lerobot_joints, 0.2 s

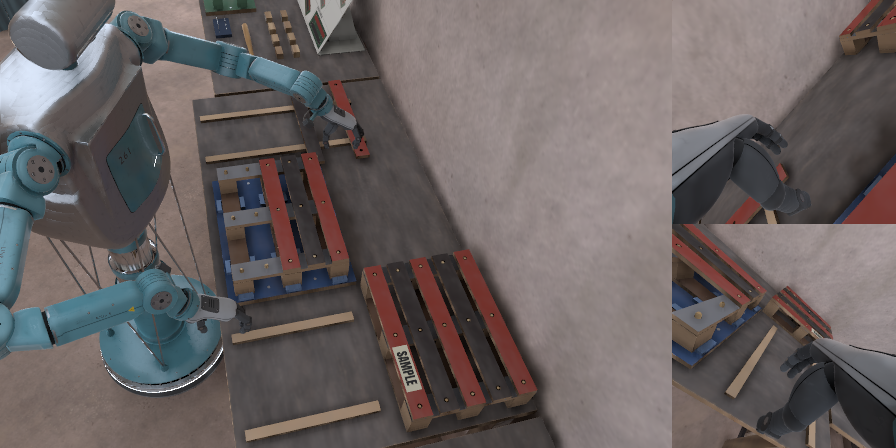R joints 32 76 -48 121 51 -48 33, 421 -321 147, 0 1 -100, 95 30 0, 70, tips 15 4 125, 21 89 126, 4 89 125. L joints 48 41 -43 88 29 -75 48, 580 320 148, -1 0 -100, -96 -28 1, 69, tips 15 -5 124, 21 -89 126, 4 -88 126. Torso joints 418. Base. Camera 716 -855 1245, -7 62 -78, 98 17 5
{"right_j1.pos": 32.0, "right_j2.pos": 76.1, "right_j3.pos": -48.0, "right_j4.pos": 120.9, "right_j5.pos": 51.1, "right_j6.pos": -47.7, "right_j7.pos": 32.5, "right_grip.pos": 73, "right_thumb_x.pos": 14.9, "right_thumb_y.pos": 4.4, "right_thumb_z.pos": 124.7, "right_index_x.pos": 21.1, "right_index_y.pos": 89.1, "right_index_z.pos": 125.9, "right_middle_x.pos": 3.9, "right_middle_y.pos": 88.9, "right_middle_z.pos": 125.5, "left_j1.pos": 47.5, "left_j2.pos": 40.7, "left_j3.pos": -42.7, "left_j4.pos": 87.9, "left_j5.pos": 29.5, "left_j6.pos": -74.7, "left_j7.pos": 47.5, "left_grip.pos": 72, "left_thumb_x.pos": 14.9, "left_thumb_y.pos": -4.9, "left_thumb_z.pos": 123.9, "left_index_x.pos": 20.9, "left_index_y.pos": -88.9, "left_index_z.pos": 125.8, "left_middle_x.pos": 3.9, "left_middle_y.pos": -88.3, "left_middle_z.pos": 125.8, "t1.pos": 417.8, "forward.pos": 0.0, "left.pos": 0.0, "turn_left.pos": 0.0}

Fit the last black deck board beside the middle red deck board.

{"right_j1.pos": 32.2, "right_j2.pos": 75.8, "right_j3.pos": -48.0, "right_j4.pos": 120.8, "right_j5.pos": 51.0, "right_j6.pos": -47.9, "right_j7.pos": 32.5, "right_grip.pos": 72, "right_thumb_x.pos": 15.0, "right_thumb_y.pos": 4.5, "right_thumb_z.pos": 124.8, "right_index_x.pos": 21.1, "right_index_y.pos": 89.4, "right_index_z.pos": 125.9, "right_middle_x.pos": 3.9, "right_middle_y.pos": 89.1, "right_middle_z.pos": 125.5, "left_j1.pos": 47.5, "left_j2.pos": 40.7, "left_j3.pos": -42.7, "left_j4.pos": 87.6, "left_j5.pos": 29.5, "left_j6.pos": -74.5, "left_j7.pos": 47.4, "left_grip.pos": 72, "left_thumb_x.pos": 14.9, "left_thumb_y.pos": -4.9, "left_thumb_z.pos": 123.9, "left_index_x.pos": 20.9, "left_index_y.pos": -89.1, "left_index_z.pos": 125.7, "left_middle_x.pos": 4.0, "left_middle_y.pos": -88.5, "left_middle_z.pos": 125.8, "t1.pos": 417.8, "forward.pos": -32.2, "left.pos": 45.9, "turn_left.pos": -3.9}
